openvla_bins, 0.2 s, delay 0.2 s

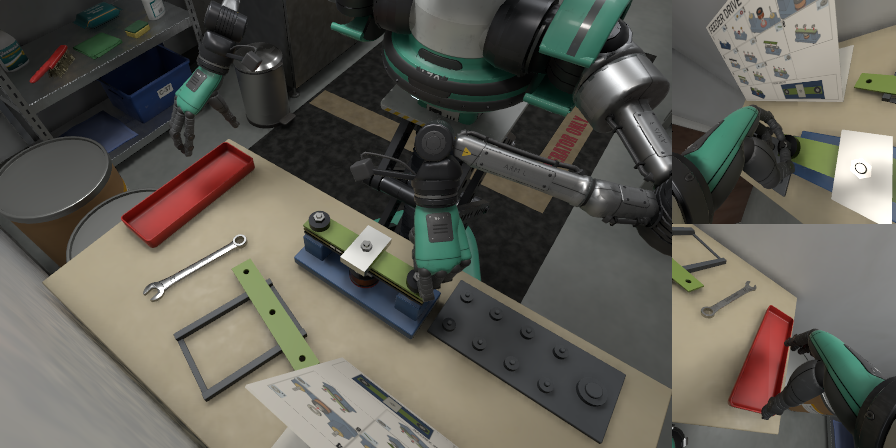R -259 -182 876, 4 60 80, -74 55 -38, 96, tips 15 -12 123, 21 106 124, 4 106 125, -13 107 122, -28 104 102. L 133 87 663, 3 59 80, -8 -80 59, 4, tips 17 -33 106, 19 -61 107, 6 -43 64, -10 -41 58, -21 -41 52. Base. Camera 1542, -3 -60 -80

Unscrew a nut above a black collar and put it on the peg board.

128 128 128 128 128 128 255 128 128 128 128 128 128 128 128 128 128 128 128 128 128 128 129 128 127 126 109 102 0 128 128 128 128 128 128 128 128 128 128 128 128 128 128 128 128 128 128
